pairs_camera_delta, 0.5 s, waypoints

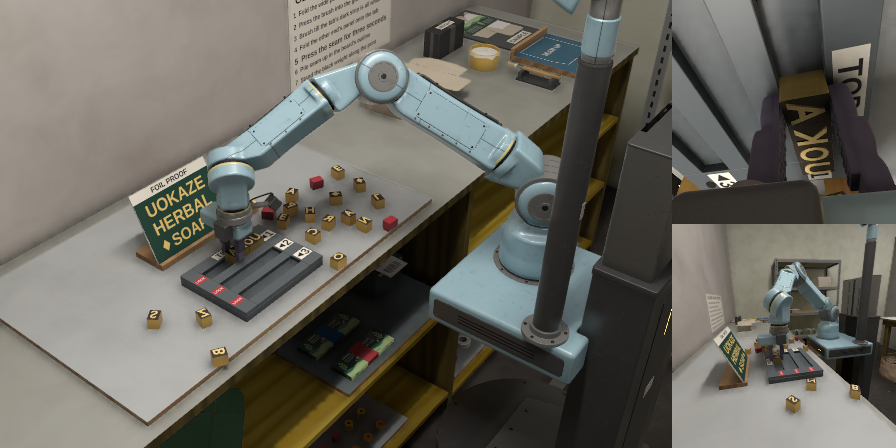R -194 59 1679, 0 82 58, -78 -36 51, 26. Camera 1064, 0 -82 -57

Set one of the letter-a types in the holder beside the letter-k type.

position x=+0 y=+0 z=+1 grip=+15
